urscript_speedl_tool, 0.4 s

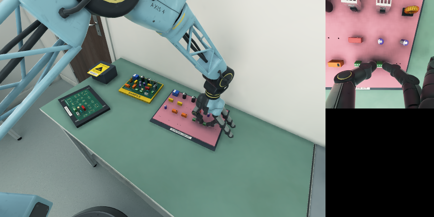R 209 636 474, 4 100 -2, 87 -4 -48, 12, tips 0 -19 176, 30 120 161, 0 16 178, -30 124 158. Camera 674, 1 75 66, 100 -1 0

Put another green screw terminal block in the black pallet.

speedl(in_tool([0.001, 0.000, -0.017, 0.00, 0.00, 0.00]), a=5)
rq_move(255)
set_thumb([0.000, 0.010, -0.004])
set_index([0.000, -0.029, 0.023])
set_middle([0.000, -0.014, -0.005])
set_ring([0.000, -0.025, 0.018])
